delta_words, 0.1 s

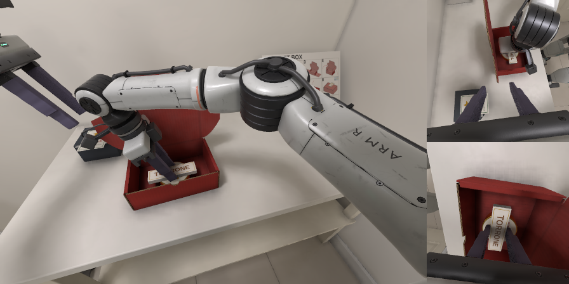R -126 365 316, 32 94 10, -30 0 95, 39. L -333 192 340, 39 91 11, 30 -1 -95, 60. Base. Head -16 39. Camera 410, 0 63 78, 100 0 0

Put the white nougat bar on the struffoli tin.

R right 0 open 36 L right 0 B500500500
